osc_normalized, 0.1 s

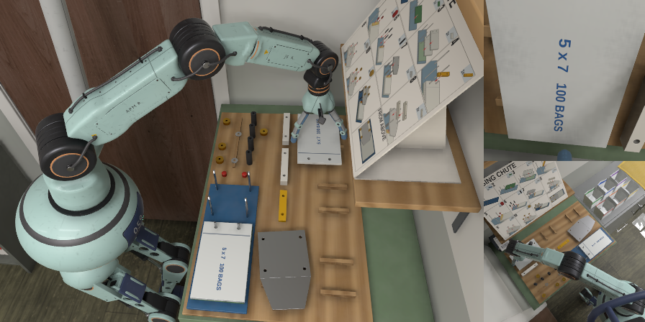R 565 317 47, 5 0 -100, -90 42 -5, 142, tips 0 -86 144, 74 43 145, -74 43 145. Base. Camera 482 -574 932, -12 64 -76, 99 11 -6

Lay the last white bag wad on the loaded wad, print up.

[-0.001, 0.004, -0.014, -0.003, 0.008, 0.007, -0.99, 0.000, 0.000, 0.000, 0.000, 0.000, 0.000, 0.000, 0.000, 0.000, 0.000, 0.000, 0.000]
